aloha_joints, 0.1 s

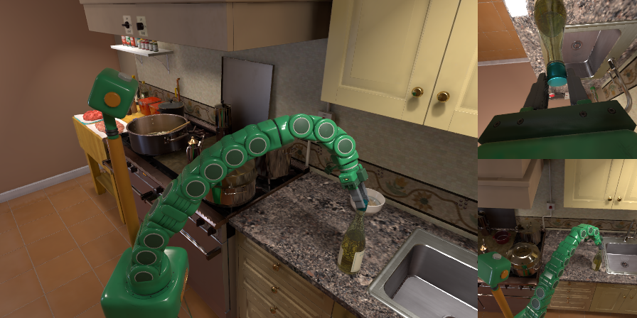R joints -9 13 -2 9 -19 28 47, 830 42 317, 41 -30 -86, 60 80 1, 34. Camera 441 -810 928, -4 88 -47, 100 4 -1
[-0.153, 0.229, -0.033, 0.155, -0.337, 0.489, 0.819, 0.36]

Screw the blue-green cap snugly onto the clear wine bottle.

[-0.140, 0.252, -0.054, 0.121, -0.362, 0.534, 0.971, 0.00]
